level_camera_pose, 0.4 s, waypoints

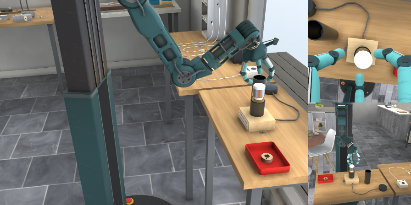R 391 569 1235, 28 96 6, -28 14 -95, 65, tips 0 -42 152, 35 20 152, -34 20 152. Base. Camera 1579, -2 47 88, 100 5 0
R598642559528596506472514405065t500500500i500500500m500500500 B500500500

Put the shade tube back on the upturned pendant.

R607640588509599504479506402075t500496501i505503501m495503501
